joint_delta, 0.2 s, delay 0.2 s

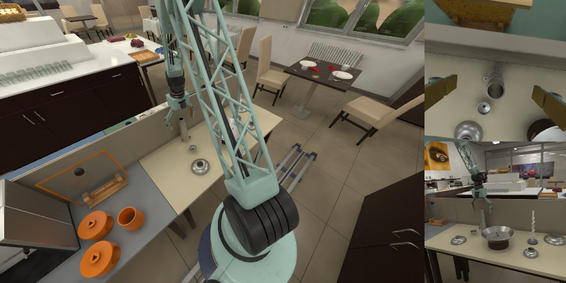R joints 18 44 109 4 23 -21, 758 -222 935, 8 0 -100, 0 -100 0, 176. Torso joints 202. Camera 36 157 1628, 48 -45 -75, -69 -73 0

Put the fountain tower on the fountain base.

R500552504511441488501
